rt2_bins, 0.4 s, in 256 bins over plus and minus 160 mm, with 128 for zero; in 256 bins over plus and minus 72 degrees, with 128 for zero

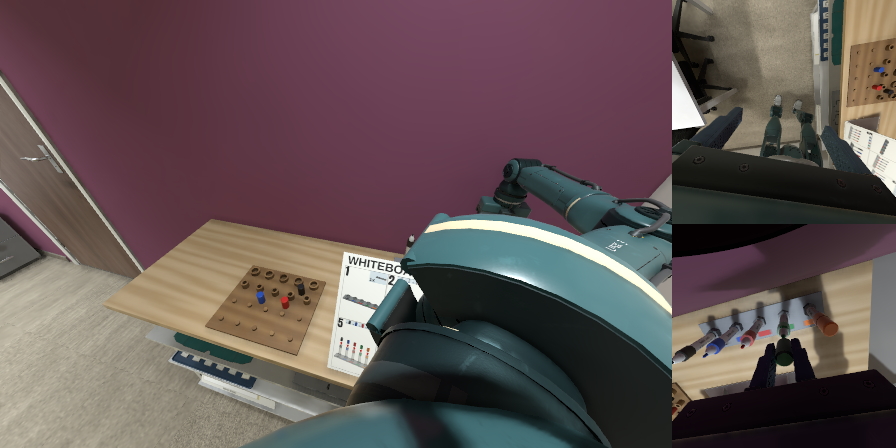R 45 -766 200, 1 1 -100, -94 -35 -1, 21. L 393 140 443, 0 0 -100, 0 -100 0, 110. Base. Head -52 36. Camera 83 -69 630, 50 -64 -59, -79 -62 0

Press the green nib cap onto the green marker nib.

0 128 127 126 128 128 128 228 128 128 128 128 128 128 0 128 128 128 128 128
